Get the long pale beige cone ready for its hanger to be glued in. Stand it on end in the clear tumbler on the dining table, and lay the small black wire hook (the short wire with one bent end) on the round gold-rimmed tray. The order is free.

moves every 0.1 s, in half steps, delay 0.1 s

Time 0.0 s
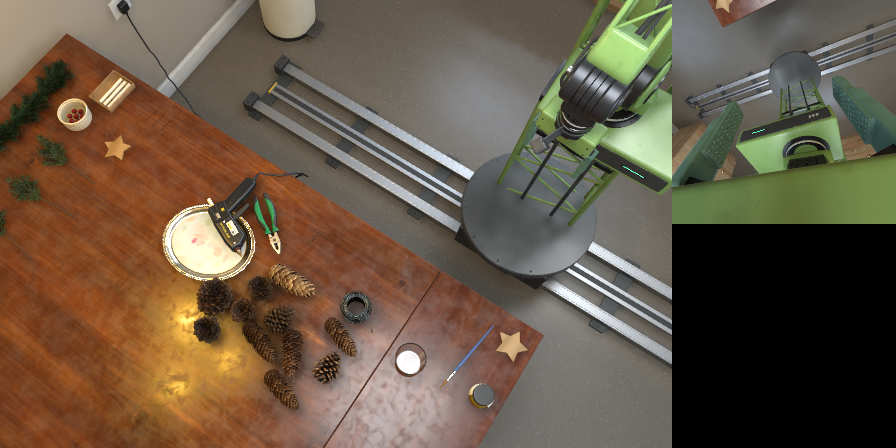C570 R595791393500600500424500565104e643639448

hold
B500498500
B500493502
B500486504
B500479505
B500473506
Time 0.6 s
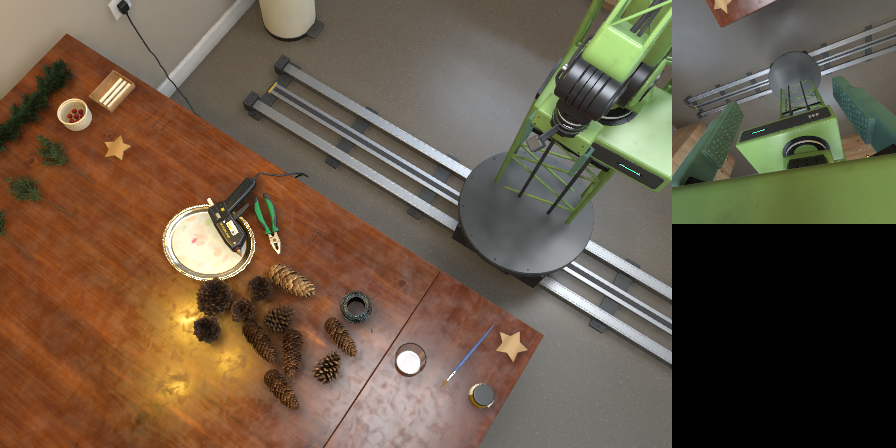C570 R591791395500600500423500564104e639639451

B500466508
B499460510
B499454511
B499450512
B498445514
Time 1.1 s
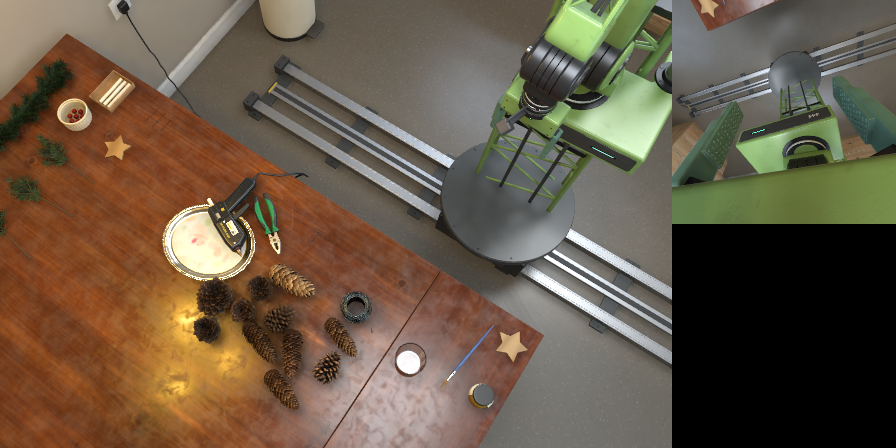C570 R576791405500600500421500562104e621639463

B497441515
B496438515
B495435516
B495433517
B494431517
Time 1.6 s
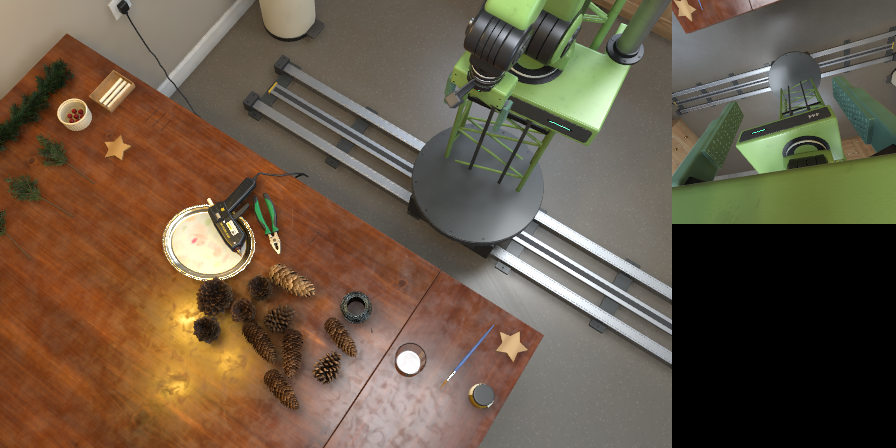C570 R552791421500600500418500557104e594639481

B492431517
B492431517
B491432516
B490434516
B490436516
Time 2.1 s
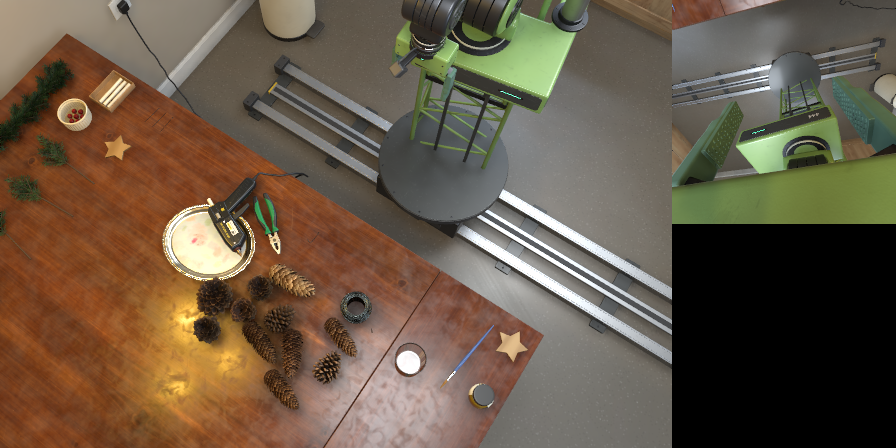C570 R527791440500600500414500551104e565639502

B490439515
B490443514
B489447513
B490452512
B491457511
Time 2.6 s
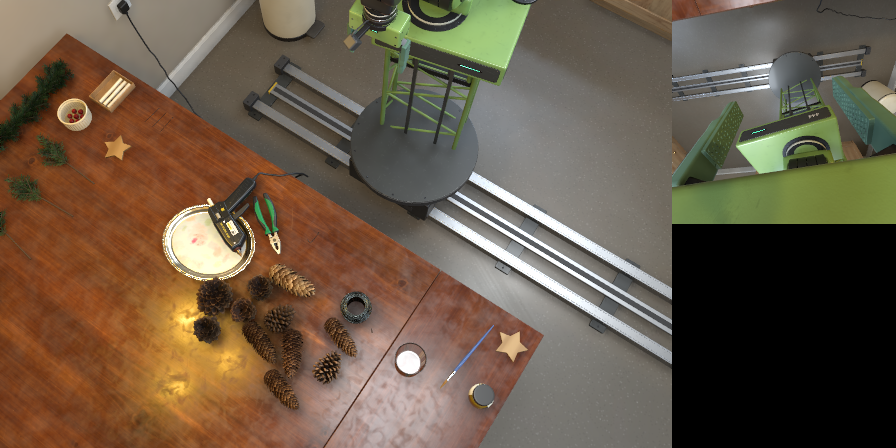C570 R506791455500600500412500547104e541639519

B491462510
B493468508
B494475506
B495481505
B497488504
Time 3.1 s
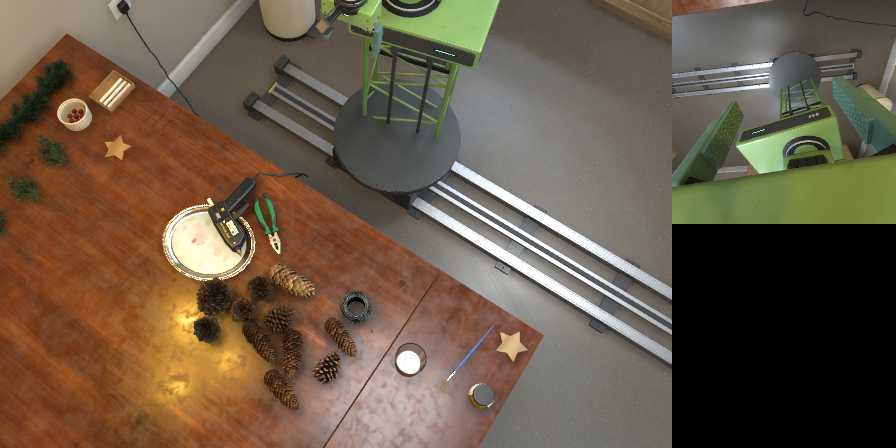C570 R495791463500600500410500544104e528639528

B498494502
hold
hold
hold
hold
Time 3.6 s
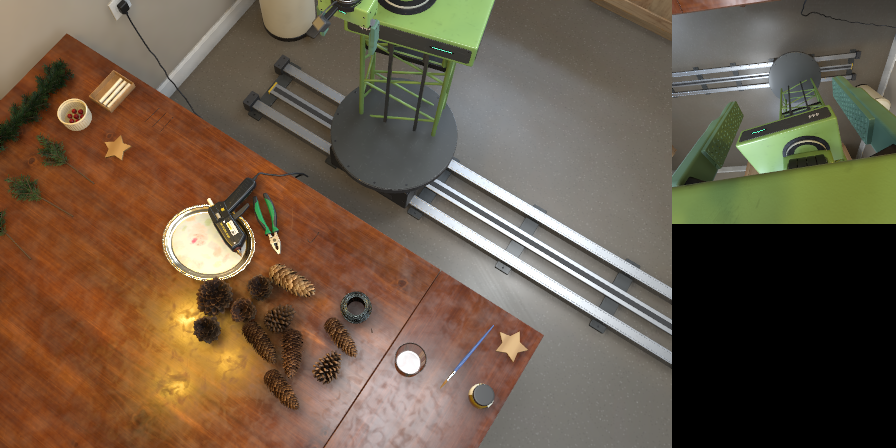C570 R494791463500600500410500544104e527639529

R494512487500500500493
R488528471497502501485
R479546451494504501500
R474558443494504501491
R469568433493504503500
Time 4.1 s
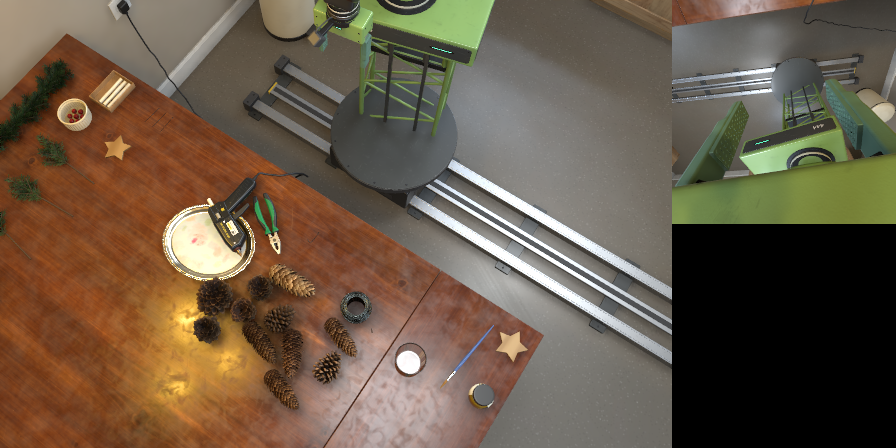C570 R490800454500600498411501546082e519641513

R465574424491504504492
R465574424490506505500
R465572424490506505492
R467574425487504506500
R468576428487504506491
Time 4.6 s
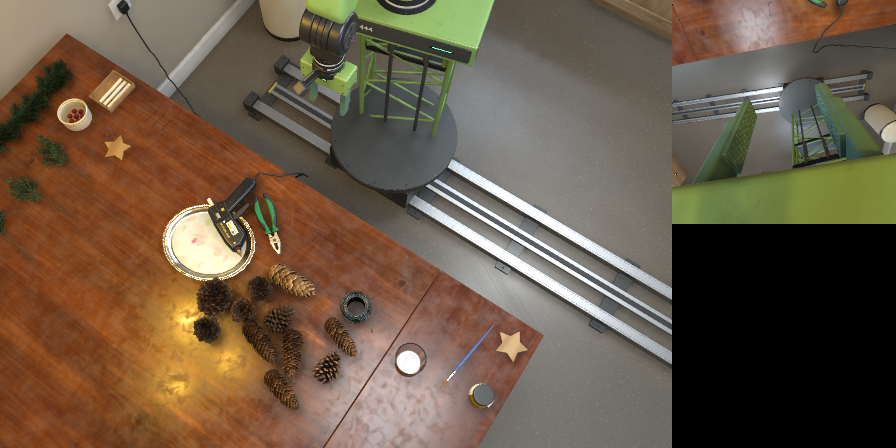C570 R481820434495599489413501550067e503651481

R468578430489506507500
R468582430489504507492
R472586435489504507500
R474588441489504507492
R476592445489504507500
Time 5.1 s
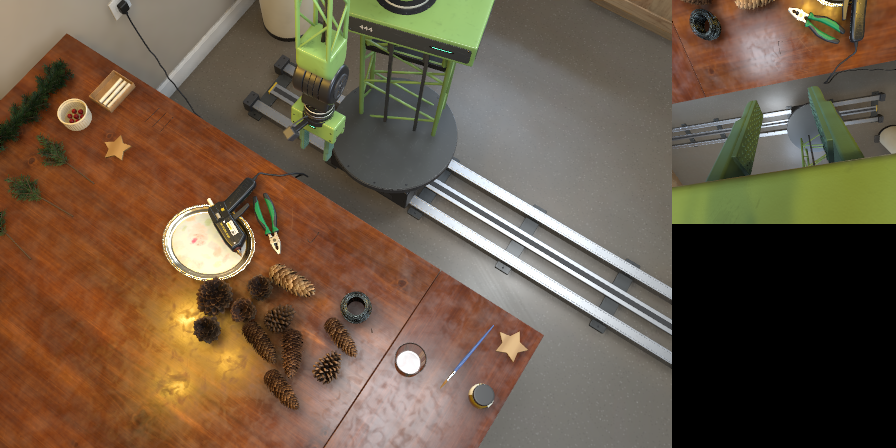C570 R473843416489597480416502554044e490668450

R480594449490504505492
R483596456491504506500
R484600462491504506492
R485604467491504506500
R488604471491504506491
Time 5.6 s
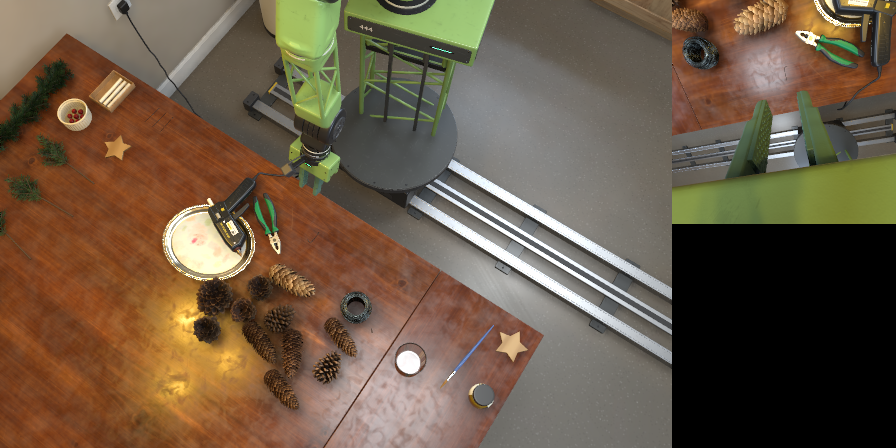C570 R468870405484595473418502557029e479694422

R490604475490504508500
R492604476490502508492
R491604477490502508500
R493604481490502508500
R494606487493502507500
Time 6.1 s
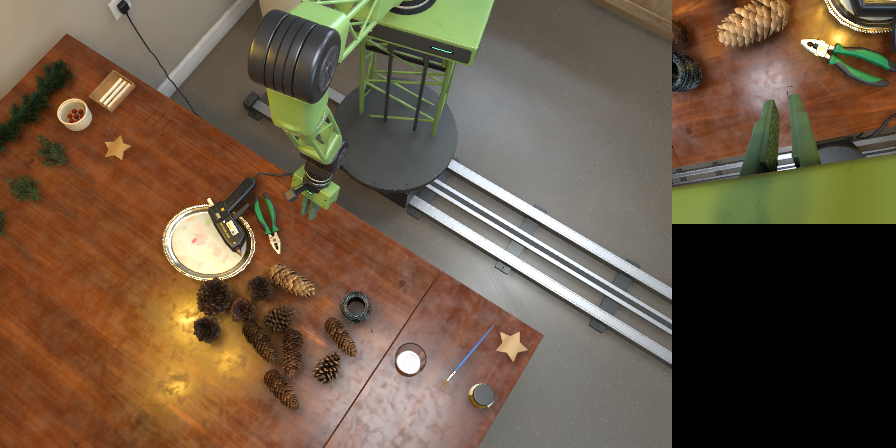C570 R466898399477591466419501559013e472727400

R495606490494502506500
R497602493495502504500
R498594499
R500574500502500501500
R501550503
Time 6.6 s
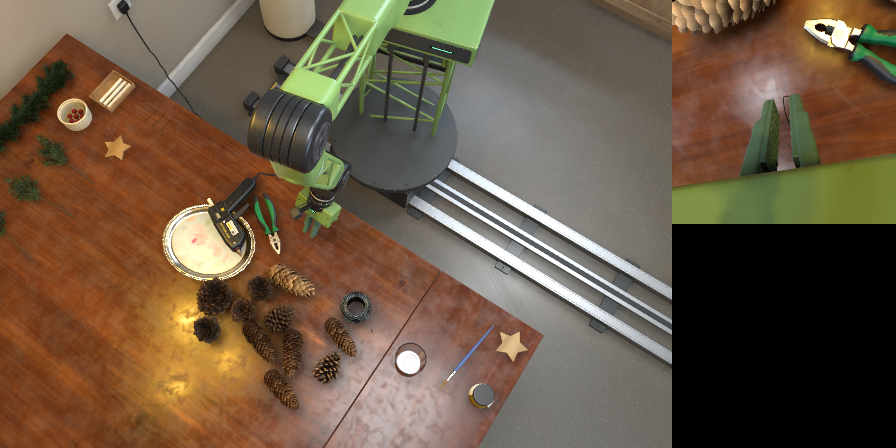C570 R465924397474590465420500560013e468757387

R502524501
R500508500
hold
hold
R500502500
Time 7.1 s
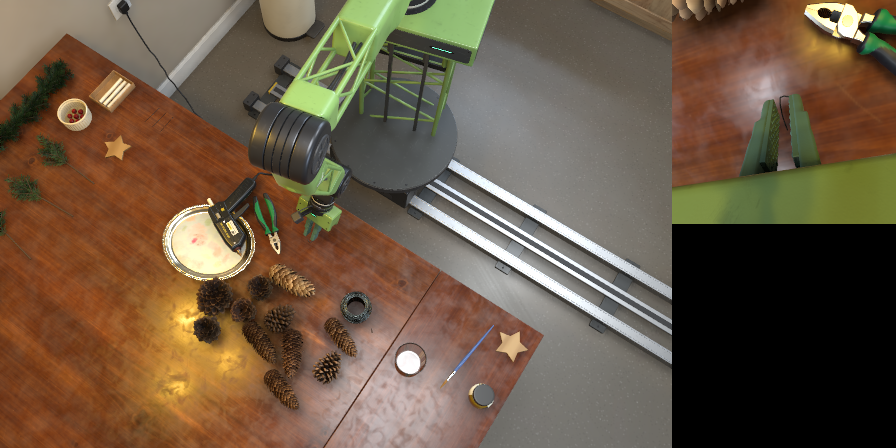C570 R465927397474590465420500560013e468761386

R503506499
R504510498
R505510496500498500500
R502510497
R502510497500498500500
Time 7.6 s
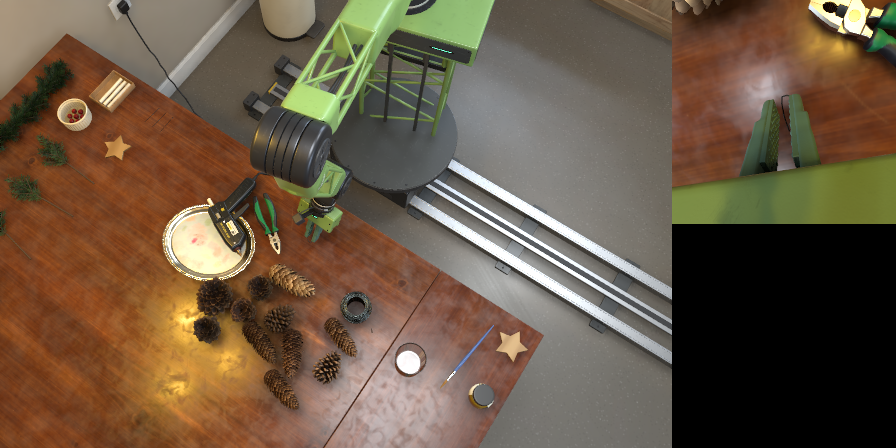C570 R466930397474590465419500559013e468763385

R504510498
R505510496500498500500
R502510497
R501510498
R500508500
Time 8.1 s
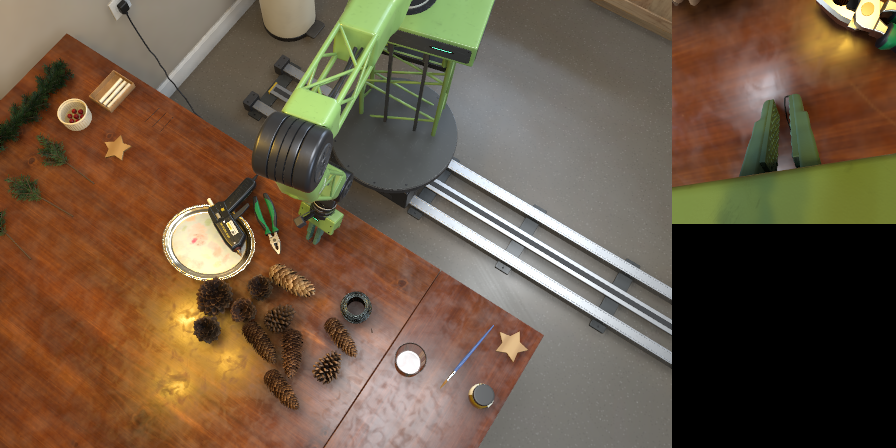C570 R466932396474590464419500558013e468766384

R500508500
R500508500
R500500500
hold
hold
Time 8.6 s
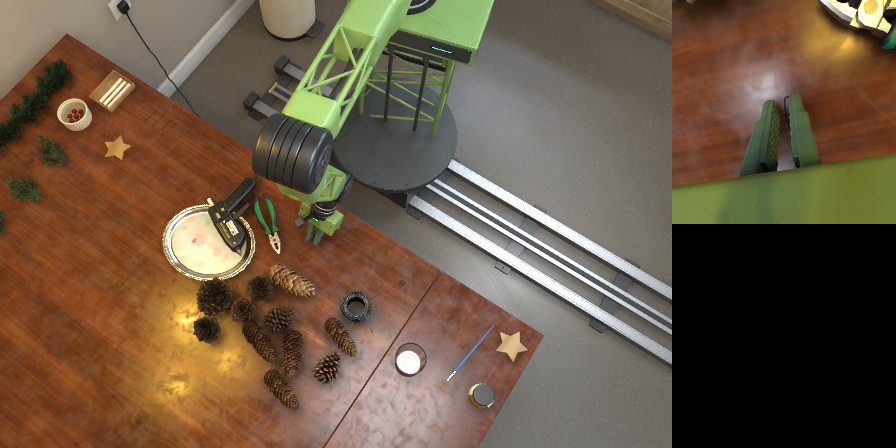C570 R466933396474590464419500558013e468767384

hold
hold
hold
R502502501
R502506501500500500487
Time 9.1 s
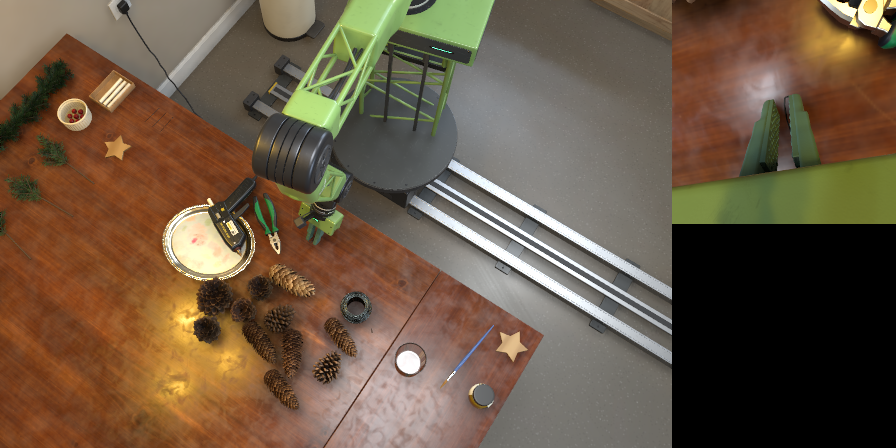C570 R466933396474590464419500558013e468767384

hold
hold
hold
hold
hold
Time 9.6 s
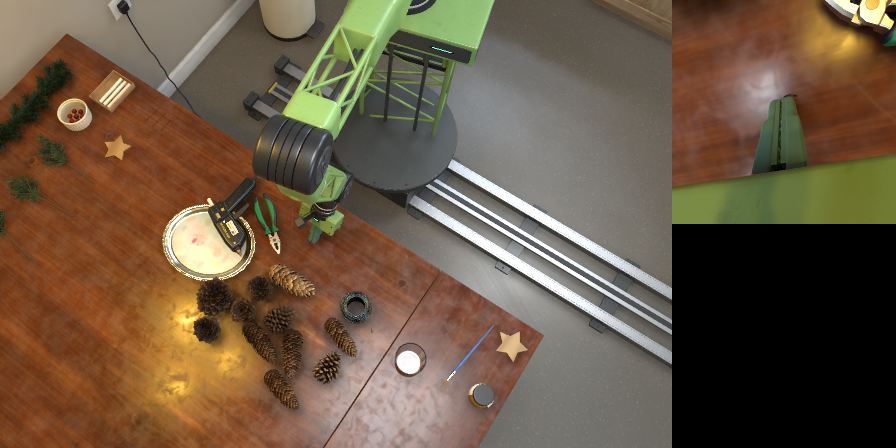C570 R467933396474590464419500558000e468767383

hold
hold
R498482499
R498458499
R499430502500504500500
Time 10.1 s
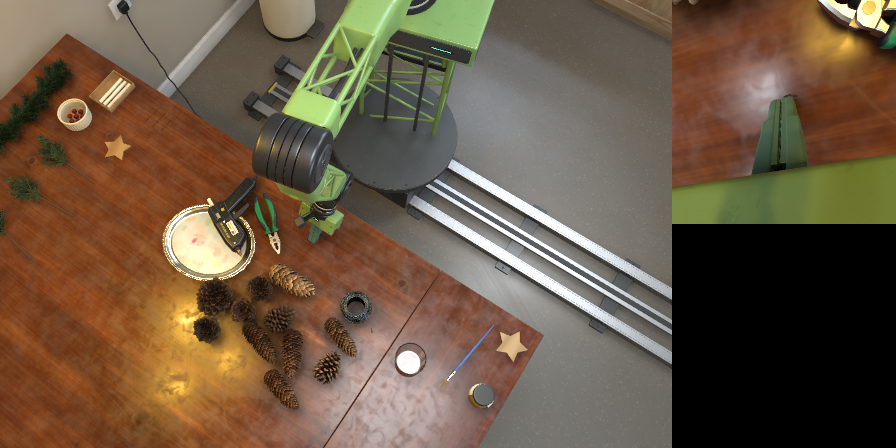C570 R467929396474590464419500558000e469763385

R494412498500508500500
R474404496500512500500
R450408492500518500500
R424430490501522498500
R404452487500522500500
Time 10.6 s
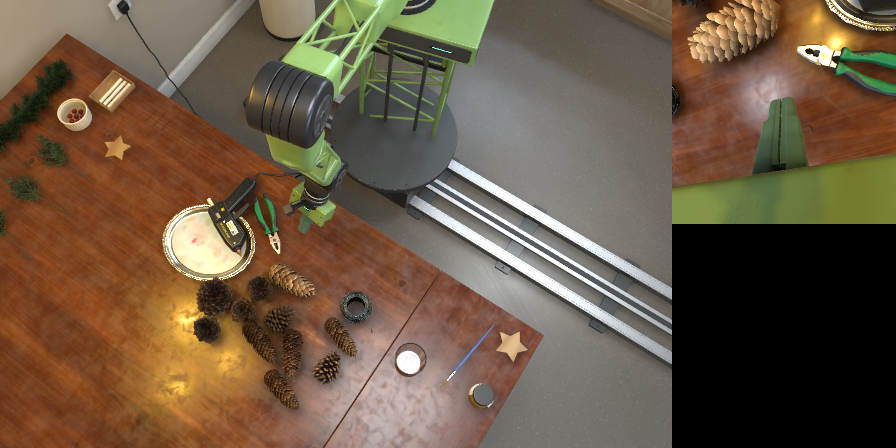C570 R457906395470590468427500568000e467735397

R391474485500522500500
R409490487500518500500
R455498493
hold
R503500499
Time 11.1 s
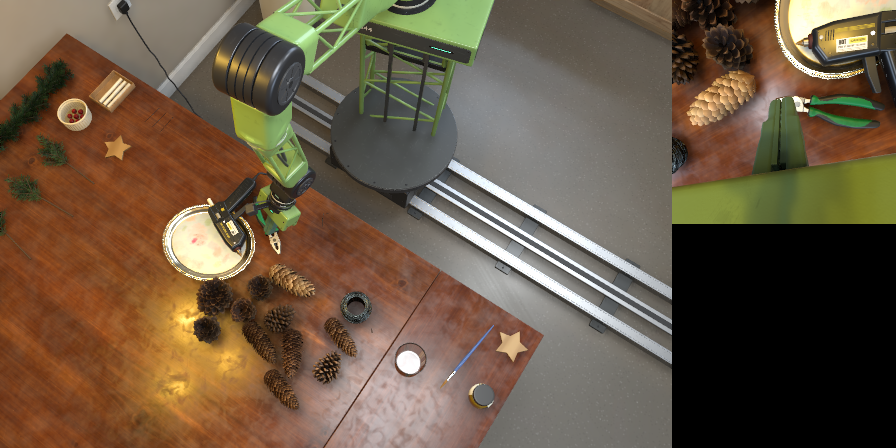C570 R439903392467590472436500577000e457730405

hold
R500500500
R510498504500496500500
R520496510500490500500
R536494518500482500500
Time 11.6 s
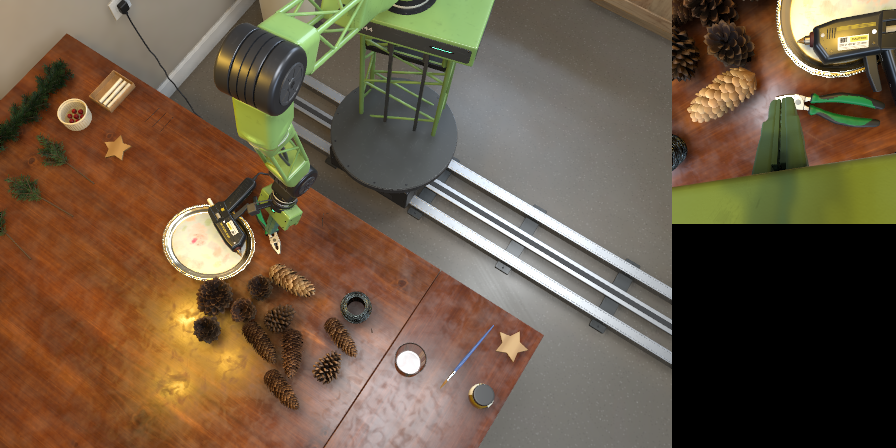C570 R441902393468590471433500574000e458730405

R552492526500476500510
R563492531500470500507
R568492534500466500508
R572498536500466500500
R574506537500466500504
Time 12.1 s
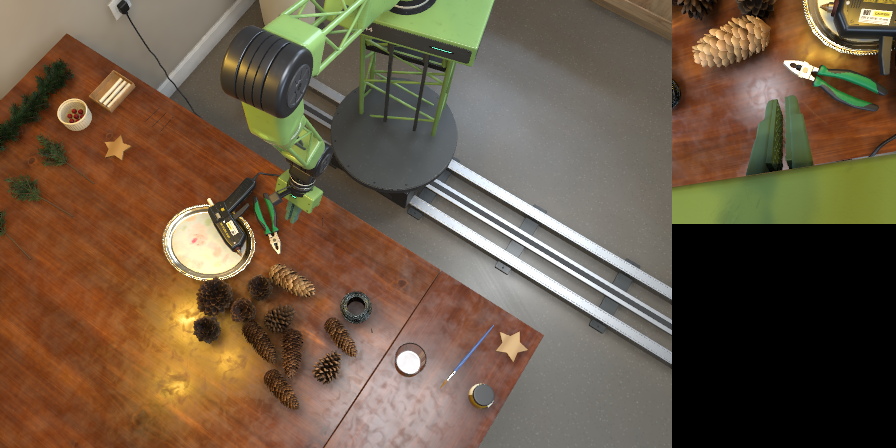C570 R458900402476590463415500553006e461731402

R570522535500464500500
R562538532500464500500
R547556523499464497500
R532568513499464497503
R516574508500468500500
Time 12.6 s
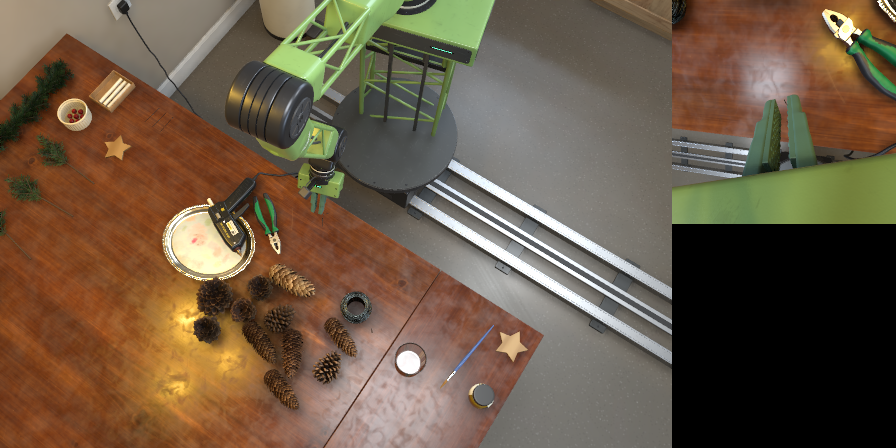C570 R473912409490590457402500522013e458749395

R510576504500472500500
R504566500500482500500
R500550500500492500500
R500528500
R498510499
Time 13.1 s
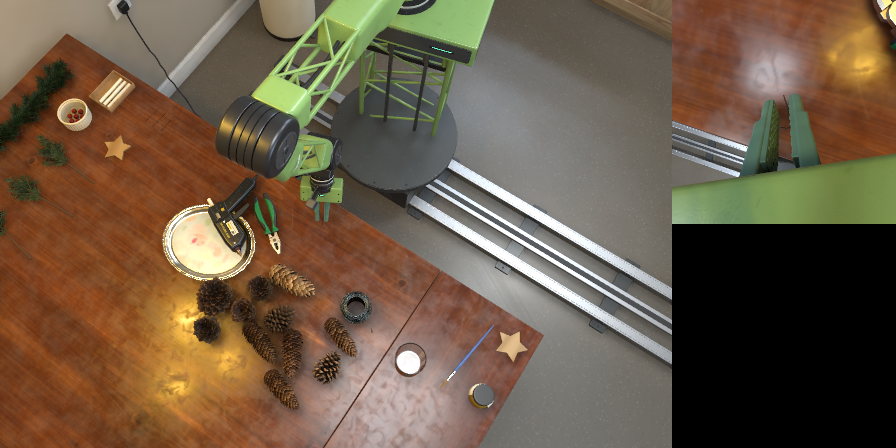C570 R474927409496590456400500508013e452767391

R500502500
hold
hold
R500502500
R500506500
